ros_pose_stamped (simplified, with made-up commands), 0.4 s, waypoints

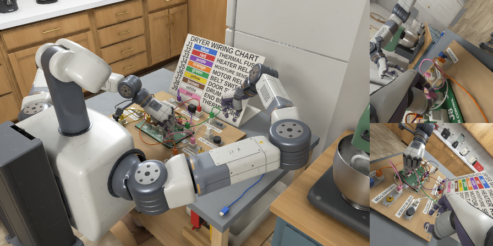R 586 -135 124, 0 0 -100, 14 99 0, 10, tips 15 29 124, 15 64 125, 6 43 74, -10 40 66, -22 39 59. L 453 56 56, 31 -18 -93, 3 98 -18, 1, tips 9 -37 123, 16 -60 126, 7 -45 63, -10 -43 56, -22 -42 51. Base. Camera -304 -610 789, 65 50 -57, 60 -80 -2
right_pose: {position: {x: 0.5861, y: -0.1348, z: 0.1237}, orientation: {x: 0.073, y: 0.997, z: 0.001, w: 0.001}}
right_gripper: {position: 0.0097}
right_thumb: {thumb_x: 0.0151, thumb_y: 0.0290, thumb_z: 0.1242}
right_index: {index_x: 0.0153, index_y: 0.0643, index_z: 0.1251}
right_middle: {middle_x: 0.0063, middle_y: 0.0431, middle_z: 0.0740}
right_ring: {ring_x: -0.0097, ring_y: 0.0403, ring_z: 0.0662}
right_little: {little_x: -0.0215, little_y: 0.0393, little_z: 0.0592}
left_pose: {position: {x: 0.4533, y: 0.0558, z: 0.0555}, orientation: {x: -0.001, y: 0.983, z: -0.090, w: 0.159}}
left_gripper: {position: 0.0006}
left_thumb: {thumb_x: 0.0094, thumb_y: -0.0367, thumb_z: 0.1227}
left_index: {index_x: 0.0158, index_y: -0.0596, index_z: 0.1263}
left_middle: {middle_x: 0.0066, middle_y: -0.0451, middle_z: 0.0631}
left_ring: {ring_x: -0.0099, ring_y: -0.0429, ring_z: 0.0563}
left_little: {little_x: -0.0219, little_y: -0.0419, little_z: 0.0513}
base: {forward: 0.0000, left: 0.0000, turn_left: 0.000}

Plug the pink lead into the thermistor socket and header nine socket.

right_pose: {position: {x: 0.5888, y: -0.1350, z: 0.1222}, orientation: {x: 0.073, y: 0.997, z: 0.001, w: 0.000}}
right_gripper: {position: 0.0099}
right_thumb: {thumb_x: 0.0152, thumb_y: 0.0288, thumb_z: 0.1243}
right_index: {index_x: 0.0150, index_y: 0.0640, index_z: 0.1252}
right_middle: {middle_x: 0.0061, middle_y: 0.0433, middle_z: 0.0736}
right_ring: {ring_x: -0.0098, ring_y: 0.0403, ring_z: 0.0660}
right_little: {little_x: -0.0213, little_y: 0.0393, little_z: 0.0589}
left_pose: {position: {x: 0.4551, y: 0.0578, z: 0.0486}, orientation: {x: -0.017, y: 0.979, z: -0.135, w: 0.152}}
left_gripper: {position: 0.0000}
left_thumb: {thumb_x: 0.0188, thumb_y: -0.0671, thumb_z: 0.1089}
left_index: {index_x: 0.0226, index_y: -0.0246, index_z: 0.1079}
left_ring: {ring_x: -0.0100, ring_y: -0.0430, ring_z: 0.0566}
left_little: {little_x: -0.0213, little_y: -0.0412, little_z: 0.0520}
base: {forward: 0.0000, left: -0.0001, turn_left: 0.000}
